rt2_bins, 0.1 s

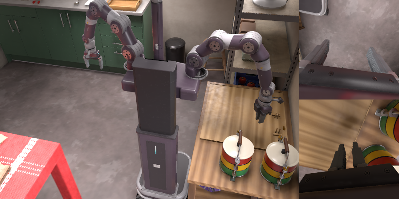R -31 -573 198, -1 -2 -100, -86 -50 2, 20. L 171 529 267, 0 0 -100, 0 100 0, 94. Base. Camera -1279 -341 1396, 71 24 -67, 27 -96 -5

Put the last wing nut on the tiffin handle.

0 139 113 118 125 130 153 200 128 128 128 128 128 128 0 128 128 128
